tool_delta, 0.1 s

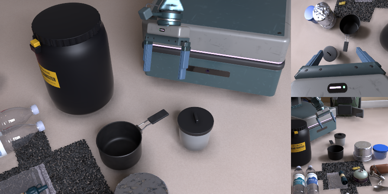R 20 615 722, -13 84 -52, -75 26 61, 110. Camera 833, -3 70 71, 100 5 0

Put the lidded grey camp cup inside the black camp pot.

R472464508485501497500
